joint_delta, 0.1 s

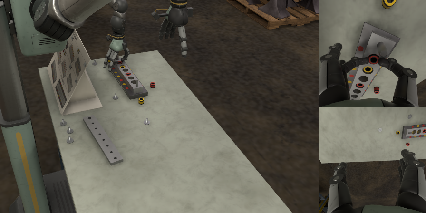R joints -36 138 48 111 -76 35 59, 487 -274 417, 0 0 -100, 0 100 0, 126, tips 0 -75 145, 23 74 147, 0 74 147, -23 74 147. L joints 85 47 -118 108 -60 -13 -12, 446 251 55, 1 0 -100, 94 33 1, 18, tips 0 21 129, 23 -78 145, 0 -15 130, -23 -78 145. Torso joints 880. Base. Camera -77 -1306 1008, 36 71 -60, 91 -41 6

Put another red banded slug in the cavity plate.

L500500500501499500500485t500498499i500500500m500504498r500501500 B500500500
